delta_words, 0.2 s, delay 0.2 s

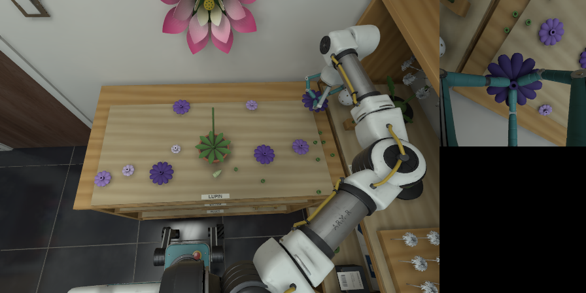R 400 690 505, 0 100 0, -99 0 -15, 12, tips 0 -12 167, 12 8 168, -10 6 167. Base. Camera 1587, 2 91 40, 100 -2 0

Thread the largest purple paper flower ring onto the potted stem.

R left 67 up 95 near 28 tipaway 0 close 12t500502499i496498498m502499499 B500500500
